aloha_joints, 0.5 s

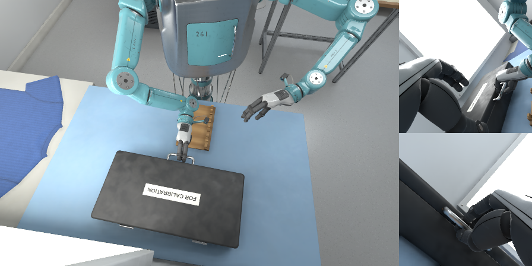R joints 64 27 -118 97 -22 -104 126, 514 -193 921, 69 -27 -67, 62 -24 74, 0, tips 16 48 121, 23 56 126, 5 50 123. L joints 92 52 -110 104 0 20 76, 467 71 1078, 16 -57 -81, -21 78 -59, 70, tips 15 -5 124, 21 -89 125, 4 -89 126. Torso joints 392. Base. Camera 802 -209 1683, -45 12 -89, 20 98 3
[1.611, 0.900, -1.925, 1.818, 0.008, 0.345, 1.330, 0.73, 0.015, -0.005, 0.124, 0.021, -0.089, 0.125, 0.004, -0.089, 0.126, 1.119, 0.465, -2.058, 1.695, -0.390, -1.814, 2.196, 0.00, 0.016, 0.048, 0.121, 0.023, 0.056, 0.126, 0.005, 0.050, 0.123, 0.392, 0.000, 0.000, 0.000]

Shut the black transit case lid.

[1.611, 0.902, -1.924, 1.821, 0.007, 0.344, 1.329, 0.72, 0.015, -0.005, 0.124, 0.021, -0.089, 0.125, 0.004, -0.089, 0.126, 1.130, 0.478, -2.054, 1.757, -0.395, -1.853, 2.169, 0.02, 0.015, 0.039, 0.122, 0.022, 0.061, 0.125, 0.005, 0.059, 0.123, 0.392, 0.000, 0.000, 0.000]
